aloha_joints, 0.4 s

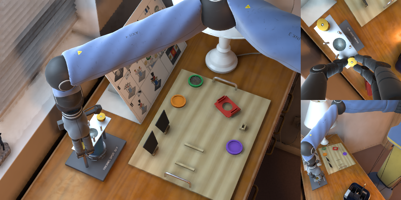R joints 86 26 -106 68 -72 2 -4, 922 -209 918, 0 0 -100, -74 67 0, 16, tips 0 -20 176, 15 20 177, -15 18 178. Torso joints 857. Base. Camera 406 408 2222, 24 -53 -81, -92 -39 -1
[1.493, 0.455, -1.847, 1.193, -1.252, 0.043, -0.075, 0.10, 0.000, -0.020, 0.176, 0.015, 0.020, 0.177, -0.015, 0.018, 0.178, 0.857, 0.000, 0.000, 0.000]

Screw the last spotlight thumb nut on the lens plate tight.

[1.504, 0.456, -1.862, 1.199, -1.248, 0.056, 0.579, 0.01, 0.000, -0.001, 0.168, 0.015, 0.005, 0.172, -0.015, 0.004, 0.172, 0.855, 0.000, 0.000, 0.000]
